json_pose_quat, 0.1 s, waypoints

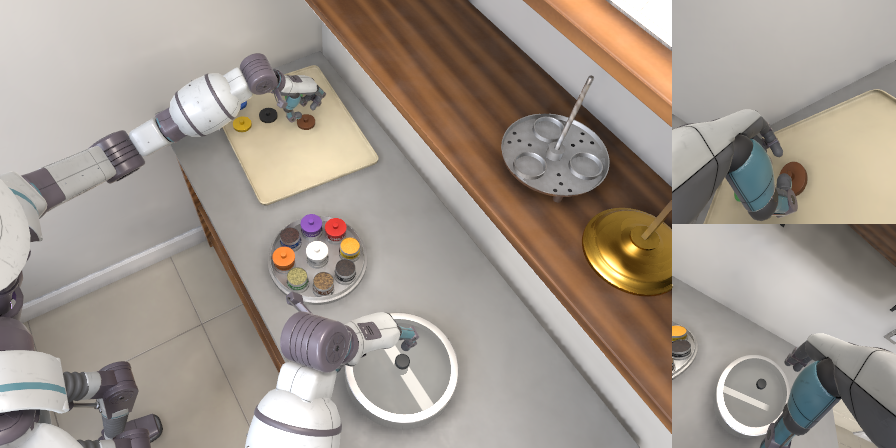R 707 -294 271, 0 0 -100, 100 0 0, 119, tips 21 -14 152, 30 130 154, 6 130 155. L 895 540 54, 6 1 -100, -96 -26 -6, 18, tips 24 -31 133, 26 -85 135, 9 -54 93. Base. Camera 490 -639 1353, 21 50 -84, 92 -40 0
{"right": {"position": [0.707, -0.294, 0.271], "rotation": [0.001, 0.707, 0.707, 0.000], "gripper": 0.119, "thumb": [0.021, -0.014, 0.152], "index": [0.030, 0.130, 0.154], "middle": [0.006, 0.130, 0.155]}, "left": {"position": [0.895, 0.540, 0.054], "rotation": [0.023, -0.795, 0.606, -0.020], "gripper": 0.018, "thumb": [0.024, -0.031, 0.133], "index": [0.026, -0.085, 0.135], "middle": [0.009, -0.054, 0.093]}, "base": [0.000, 0.000, 0.000]}

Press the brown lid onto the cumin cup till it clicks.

{"left": {"position": [0.899, 0.546, 0.037], "rotation": [0.028, -0.801, 0.598, -0.019], "gripper": 0.019}}
